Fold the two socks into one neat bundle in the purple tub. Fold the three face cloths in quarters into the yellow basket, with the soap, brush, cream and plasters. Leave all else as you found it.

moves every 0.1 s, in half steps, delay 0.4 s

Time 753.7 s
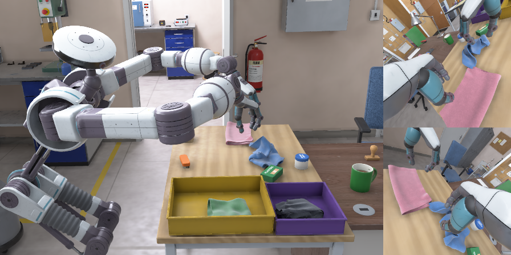C521 R558649639504600503584495555042t521527653i529590655m506589655e483597517 L564649696503600498420504560042t522473653i530411655m506410655e447595774

R501502428500486500500 L487502433
R502502429500486500500 L487502433500506500500e524490479
R503502428500486500500 L486502430e525488477
R505500428499486502500 L486502430500506500500e525490477
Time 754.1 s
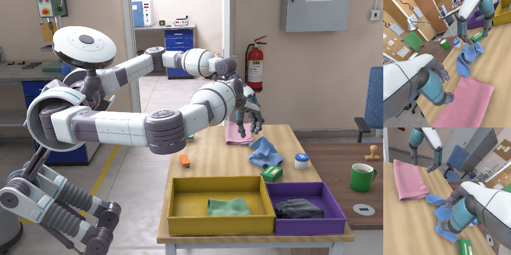C521 R558649625504600503578495563042t521527653i529590655m506589655e476598506 L561649683504600497422505563042t522473653i530411655m506410655e451594771

R505504428499488502500 L484504429e526490475
R504504435500488500500 L488502436500504500500
R503506441500490500500 L489504443500504500500
R505502455500492500500 L491500455
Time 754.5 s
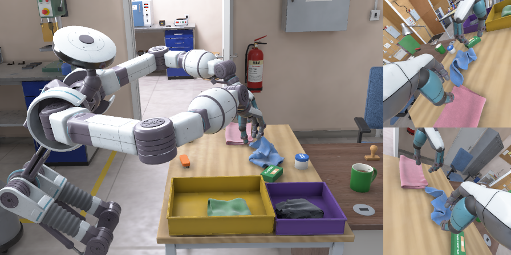C521 R559649608504600503570495571042t521527653i529590655m506589655e470601496 L558650667504600497425505566042t522473653i530411655m506410655e456592767

R503502468499494502500 L492502467498502499500
R502502483e496498495 L497502483
Re498494499 L498502495
hold
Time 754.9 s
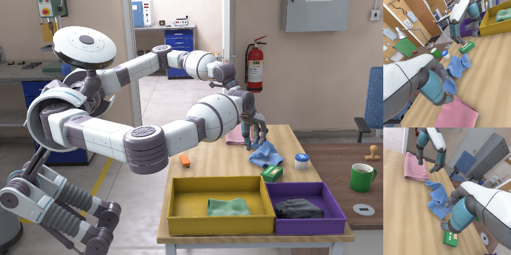C521 R560650596504600504565494576042t521527653i529590655m506589655e465605490 L556650655504600497427505568042t522473653i530411655m506410655e461591762

hold
hold
L505502496
L506502492
